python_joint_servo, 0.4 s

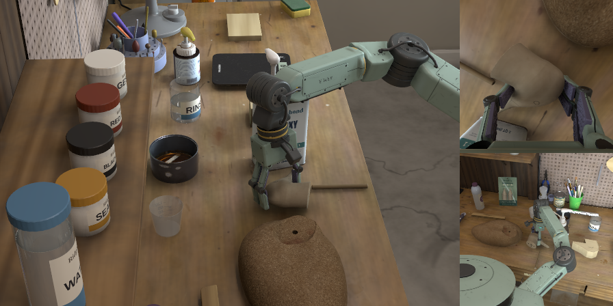R joints 47 108 -89 80 -65 97 -84, 775 -38 929, -11 7 -99, 88 47 -6, 81. Torso joints 611. Base. Camera 952 1245 1980, -4 -81 -59, -100 6 0
arm.servo_j([0.823, 1.880, -1.559, 1.399, -1.143, 1.685, -1.462])
arm.gripper.move(0.081)
torso.move(0.611)
base.move(0.000, 0.000, 0.000)

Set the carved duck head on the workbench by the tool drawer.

arm.servo_j([0.829, 1.869, -1.565, 1.411, -1.152, 1.674, -1.460])
arm.gripper.move(0.104)
